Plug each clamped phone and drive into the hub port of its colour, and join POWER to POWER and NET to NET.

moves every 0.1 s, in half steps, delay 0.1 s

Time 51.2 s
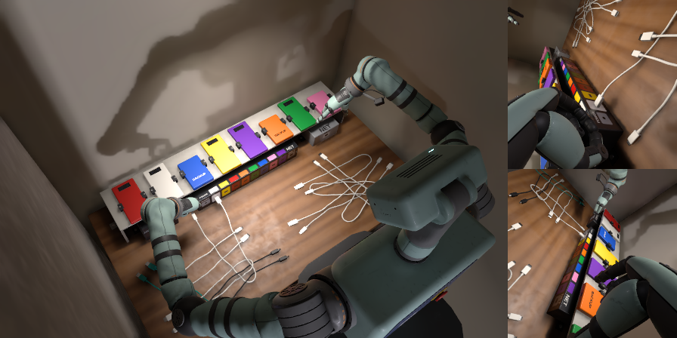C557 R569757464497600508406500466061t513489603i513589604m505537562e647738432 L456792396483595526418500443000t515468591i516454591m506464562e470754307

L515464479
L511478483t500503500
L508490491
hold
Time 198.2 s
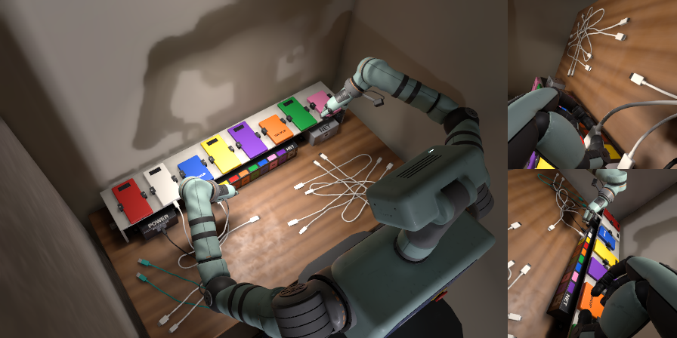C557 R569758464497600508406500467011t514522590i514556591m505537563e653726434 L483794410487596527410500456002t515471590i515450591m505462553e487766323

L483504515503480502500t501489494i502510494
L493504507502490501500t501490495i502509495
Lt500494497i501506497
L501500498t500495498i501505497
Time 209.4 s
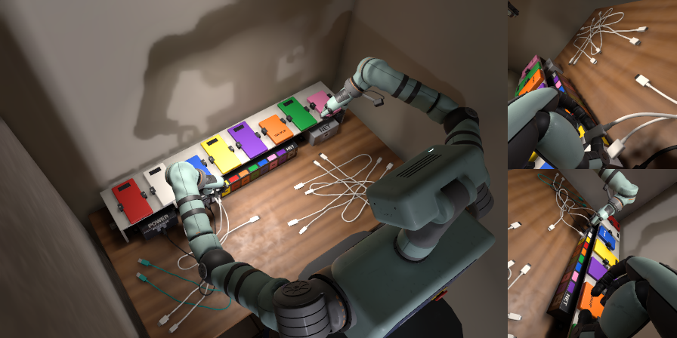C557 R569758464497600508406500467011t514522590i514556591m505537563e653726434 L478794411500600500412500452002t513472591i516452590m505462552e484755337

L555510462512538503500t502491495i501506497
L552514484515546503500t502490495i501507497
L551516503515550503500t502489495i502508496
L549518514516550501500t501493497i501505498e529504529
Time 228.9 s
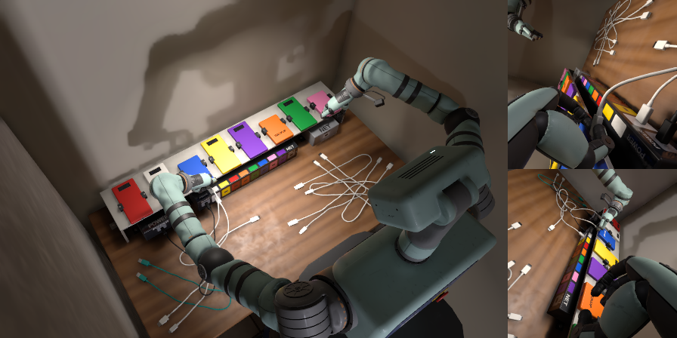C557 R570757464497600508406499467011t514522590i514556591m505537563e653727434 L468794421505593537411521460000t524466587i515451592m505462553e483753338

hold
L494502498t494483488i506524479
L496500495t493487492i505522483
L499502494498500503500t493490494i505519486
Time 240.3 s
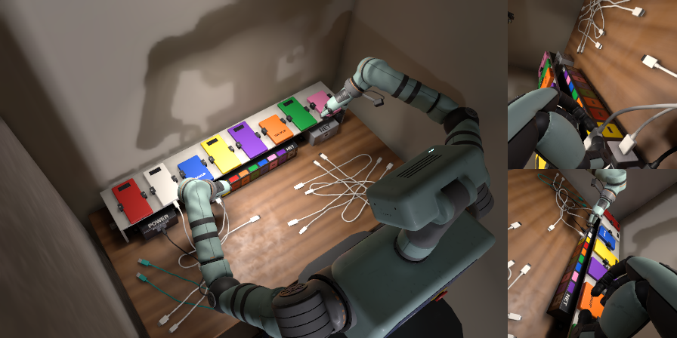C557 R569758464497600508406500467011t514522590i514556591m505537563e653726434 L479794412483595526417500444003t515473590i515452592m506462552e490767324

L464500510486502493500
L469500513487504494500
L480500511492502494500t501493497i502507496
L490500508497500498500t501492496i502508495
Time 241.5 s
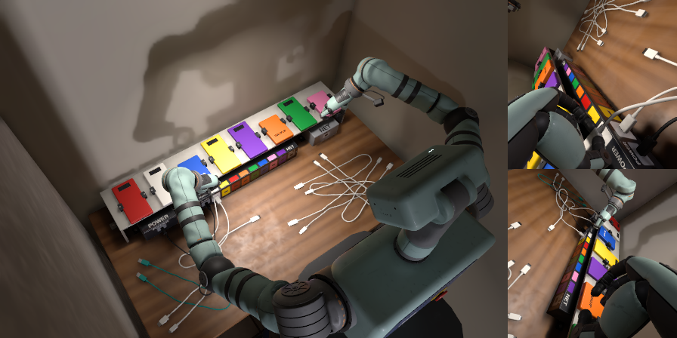C557 R569758464497600508406500467011t514522590i514556591m505537563e653726434 L471794416490598515416500446003t515473591i515452592m506462552e484758334

L500502500
L498502503
L498502503
L498502503
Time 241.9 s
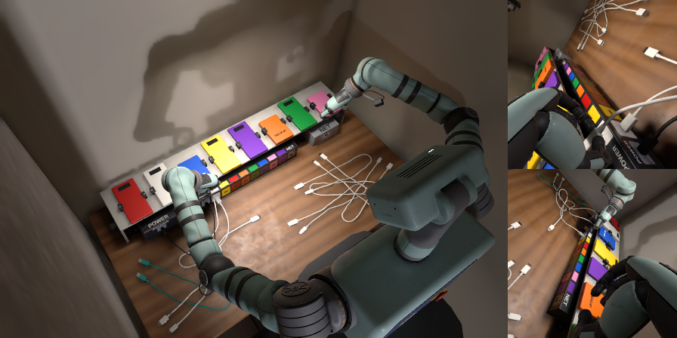C557 R569758464497600508406500467011t514522590i514556591m505537563e653726434 L471794416490598515416500446003t515473591i515452592m506462552e484757334

L498500503
L498500503
L496500502t500493497i502507496
Lt500492496i502508495
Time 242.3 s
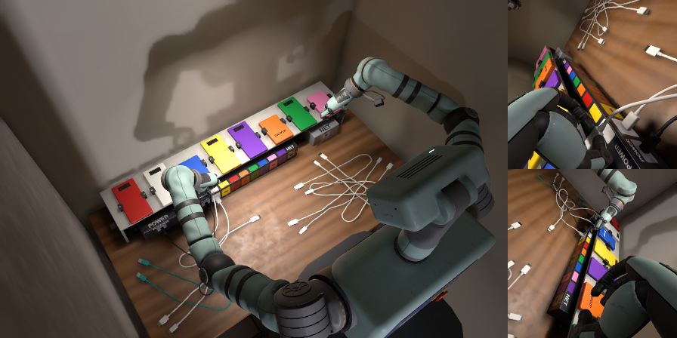C557 R569758464497600508406500467011t514522590i514556591m505537563e653726434 L470794417490598515416500446003t516473591i515452592m506462552e484756335

L497502501t500491496i502509494
Lt499489495i501510493
Lt500488495i501511493
Lt500487494i500512493
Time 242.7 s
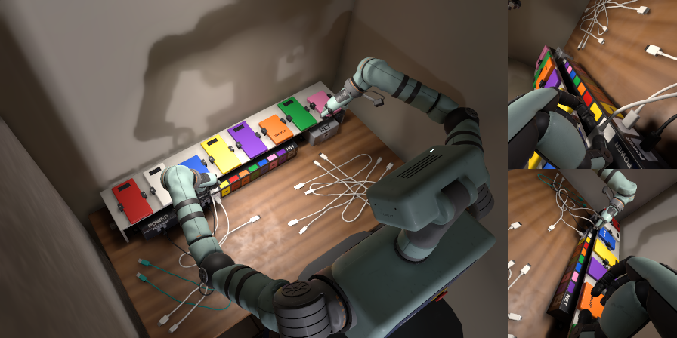C557 R569758464497600508406500467011t514522590i514556591m505537563e653726434 L470794417490598515416500446002t516473590i518452591m506462552e484756336

hold
L499502502
hold
hold
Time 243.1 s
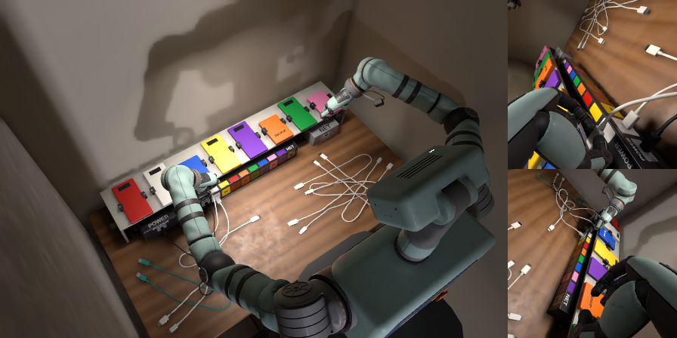C557 R569758464497600508406500467011t514522590i514556591m505537563e653726434 L470794417490598515416500446003t516473591i516452591m506462552e484756336

hold
hold
hold
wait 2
L501500496
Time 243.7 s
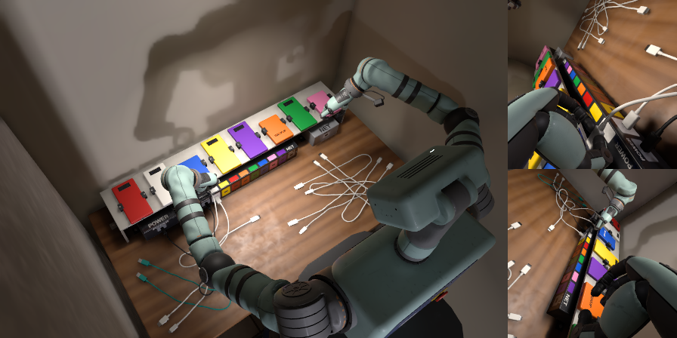C557 R569758464497600508406500467011t514522590i514556591m505537563e653726434 L470794417490598515416500446003t516473591i516452591m506462552e484756336

L503500492500502500500
L503502492504506501500t499489494i502510493
L505500493507508500500t499493497i502507496
L503498495t499495497i501506496
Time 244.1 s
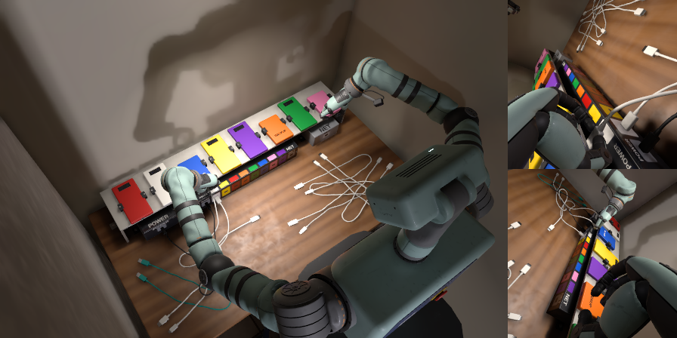C557 R569758464497600508406500467011t514522590i514556591m505537563e653726434 L470794417490598518414501448003t515473591i516452592m506462552e484757334

L501500496502502501500
Lt500495498
Li500505497
hold
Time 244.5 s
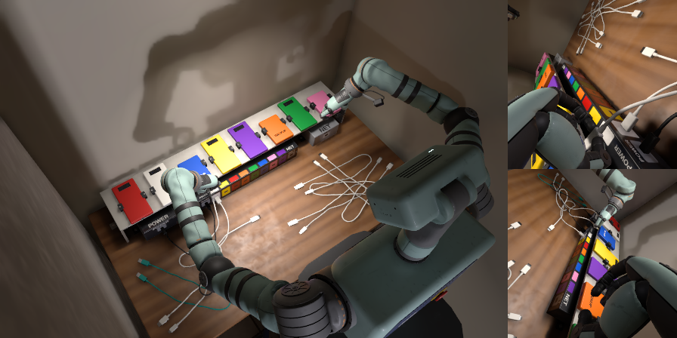C557 R569758464497600508406500467011t514522590i514556591m505537563e653726434 L471794416490598519414501450003t514473591i516452591m506462552e484758334

hold
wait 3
L500502500
L498502499498498499500
L497502501
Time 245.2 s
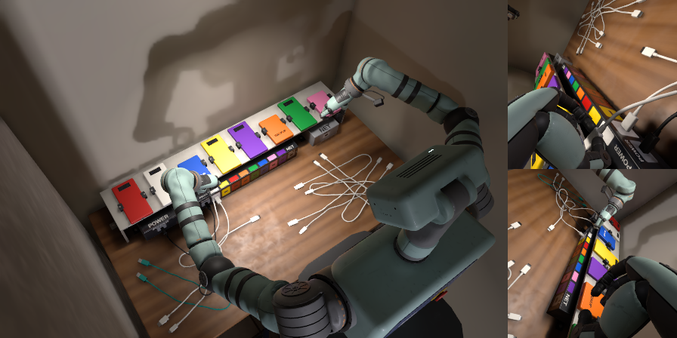C557 R569758464497600508406500467011t514522590i514556591m505537563e653726434 L471794416490598519414501450003t514473591i515452591m506462552e484757334

L498502503
L498500503
L498500503
Lt501494498
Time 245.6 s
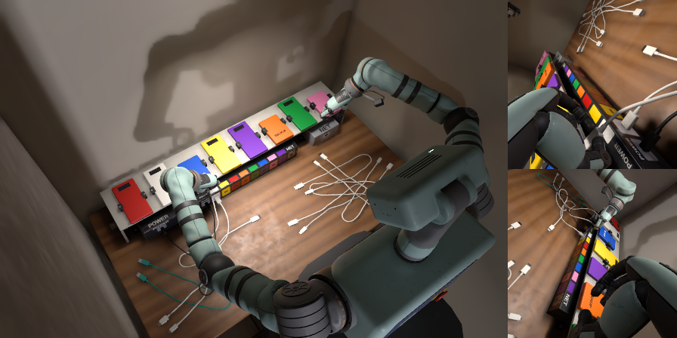C557 R569758464497600508406500467011t514522590i514556591m505537563e653726434 L470794417491598518414501449003t515473591i515452591m506462552e484757335

L497502501t501493497i501506496
Lt501491496i502508495
L499500502t501490496i502509495
Lt500489495i502510494
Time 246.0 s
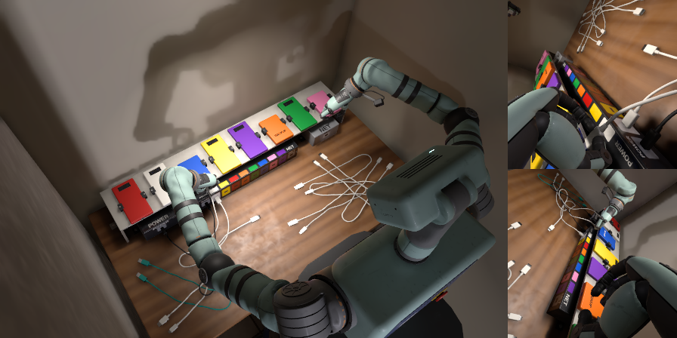C557 R569758464497600508406500467011t514522590i514556591m505537563e653726434 L470794417491598518414501449003t516473591i515452591m506462552e484756335

Lt500488494i502511493
Lt500487494
hold
Li503512493
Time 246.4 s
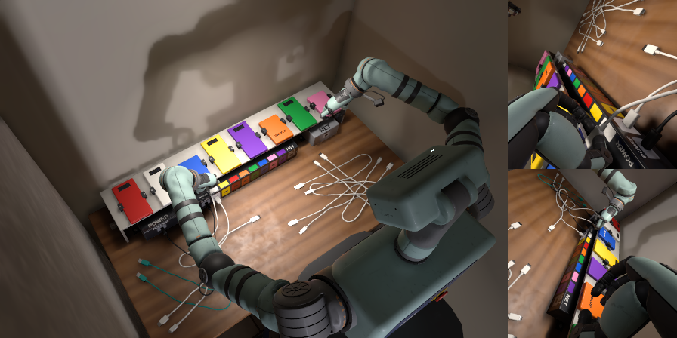C557 R569758464497600508406500467011t514522590i514556591m505537563e653726434 L470794417491598518414501449003t516473591i515452591m506462552e484756336

hold
hold
hold
hold
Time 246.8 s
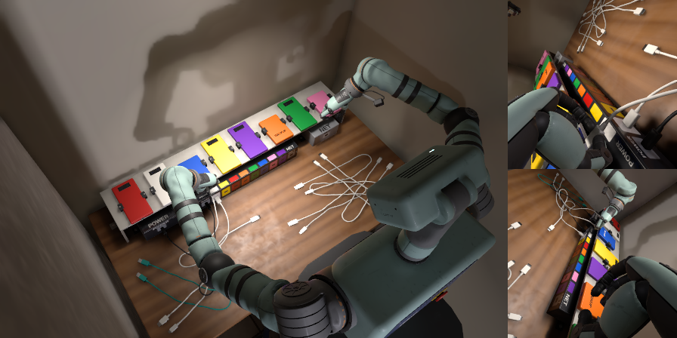C557 R569758464497600508406500467011t514522590i514556591m505537563e653726434 L470794417491598518414501449003t516473591i515452591m506462552e484756336

hold
hold
L499500502500506500500
L496500502500512500500t500482489i504517488
L495500504500516500500t501479486i505519485
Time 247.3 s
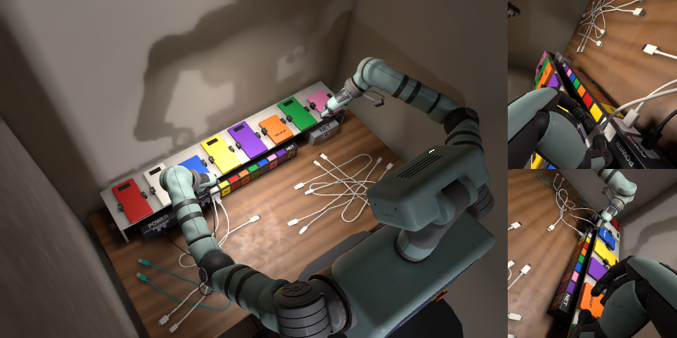C557 R569758464497600508406500467011t514522590i514556591m505537563e653726434 L470794418491598519413501451003t516472591i515452591m506462552e484755336

L497500505500518500500t501477485i505521484
L498500503500516500500
L498500503500512500500
L498500503500508500500t500480487i505521483
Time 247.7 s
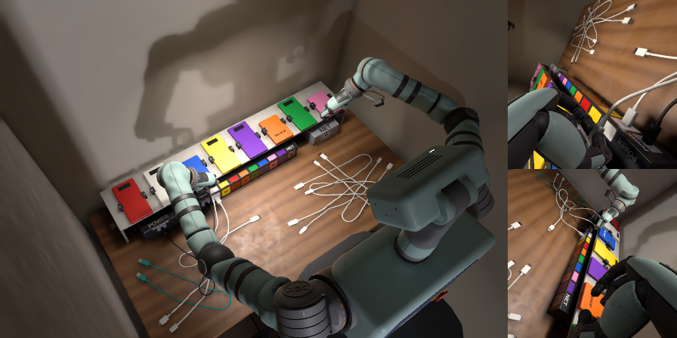C557 R569758464497600508406500467011t514522590i514556591m505537563e653726434 L469794418493598519408501462001t517470590i515452592m506462552e483752340

L497500505
L497500505500498500500
L495498507500496500500
L494498508500496500500
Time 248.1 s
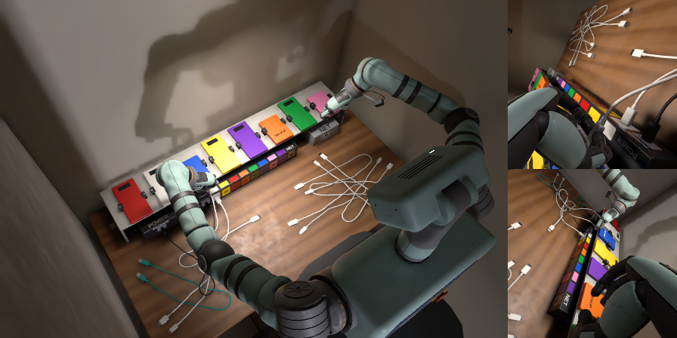C557 R569757464497600508406500467011t514522590i514556591m505537563e653726434 L469794418494598519407501464000t518470589i515452592m506462552e483750342

L494500508500496500500
Lt498481488i505522482
hold
hold
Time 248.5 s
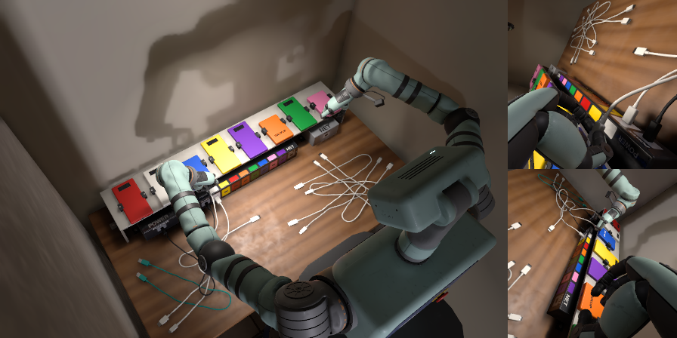C557 R569757463497600508406500467011t514522590i514556591m505537563e653726434 L469794419493598519408501462000t519470589i516452592m506462552e483750342

L495500504500504500500
L496500502500510500500
L498500503500516500500
L498500503500518500500t497481489
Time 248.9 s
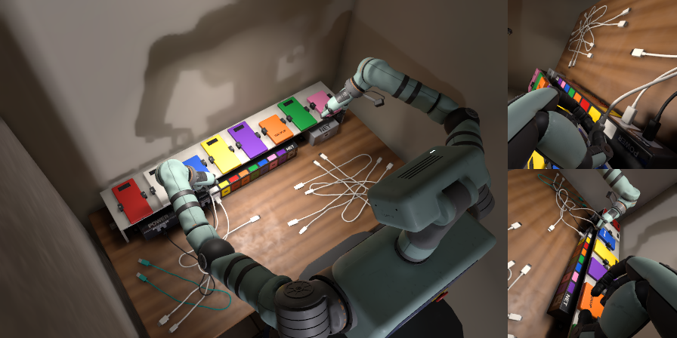C557 R569757464497600508406500467011t514522590i514556591m505537563e653727434 L469794419494598520406501467000t519470589i515452592m506462552e483749342

L497500505500516500500
L497500505500514500500
L497498505
hold
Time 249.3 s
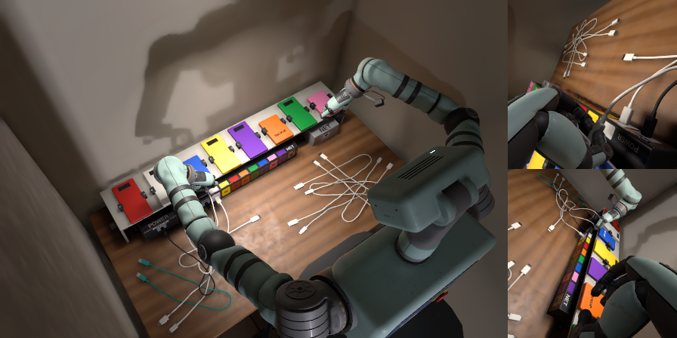C557 R569757464497600508406500467011t514522590i514556591m505537563e653727434 L468794419497598521403501478000t519469589i515452592m506462552e483745346

L497498508
L497498508500498500500
L496498509500496500500t499481487i505521483
L494500508498496499500
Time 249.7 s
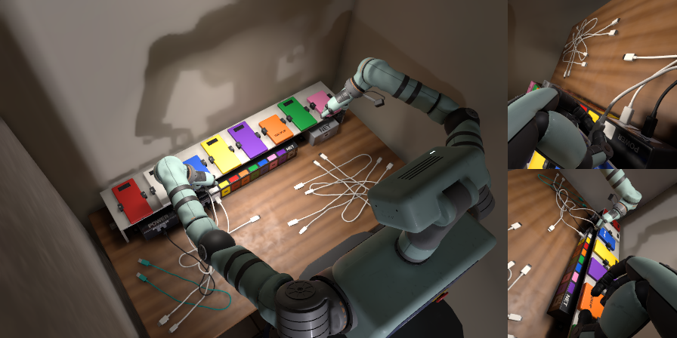C557 R569757463497600508406500467011t514522590i514556591m505537563e653726434 L468794419496598521403501476000t519469589i515452592m506462552e483744346

hold
hold
hold
L498500503501492498500
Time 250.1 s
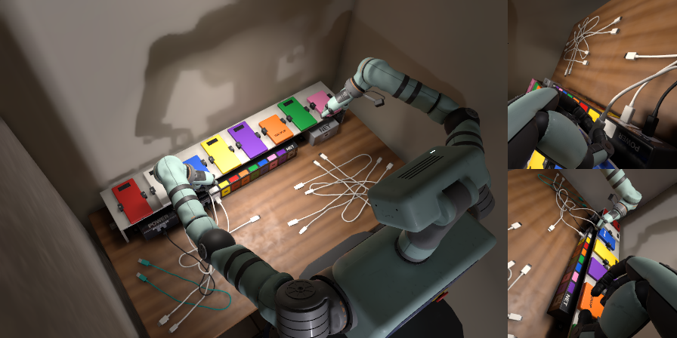C557 R569757464497600508406500467011t514522590i514556591m505537563e653726434 L468794419496598520403502475000t521468589i515451592m506462552e483744347

L501500503502484497500
L502500501502482497500
L500500500502482497500
L503500499503482495500
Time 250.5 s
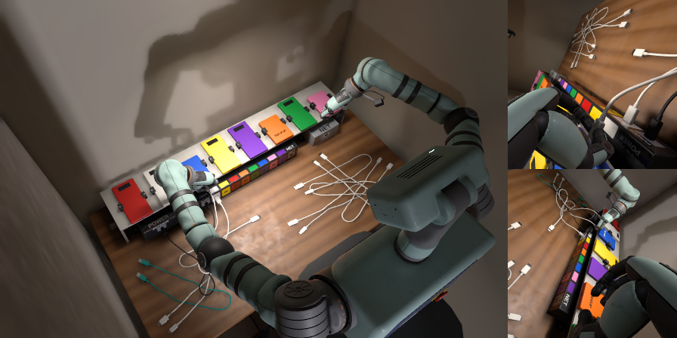C557 R569758464497600508406500467011t514522590i514556591m505537563e653727434 L468794419496598521406504465000t521468589i515451592m506462552e483748343

L503500499505482496500
L500500500501486498500
L498500499500492500500
hold
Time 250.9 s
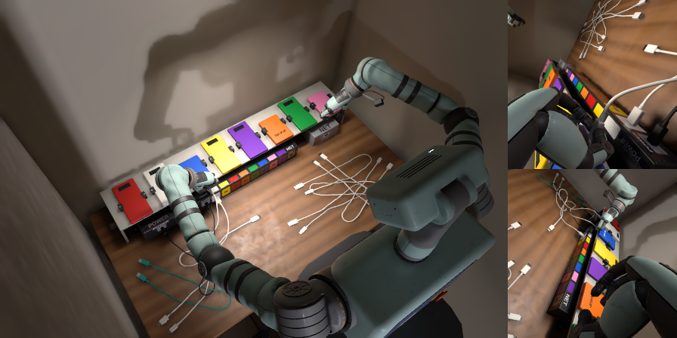C557 R569758464497600508406500467011t514522590i514556591m505537563e653727434 L469794419495597522411506455000t521468588i515451592m506462552e484753339

L497502498
hold
L498502499
hold
